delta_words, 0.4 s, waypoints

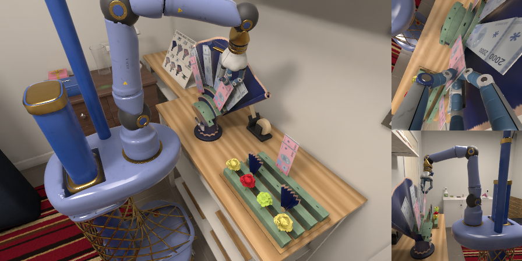R 117 392 733, -6 94 33, 89 -10 44, 0, tips 0 -9 146, 5 4 146, -6 4 146. Base. Camera 754, -1 65 76, 100 2 0

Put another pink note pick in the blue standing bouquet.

R left 3 down 10 away 4 tipaway 2 cw 1 tipright 4t500512493i484490489m514491490 B500500500
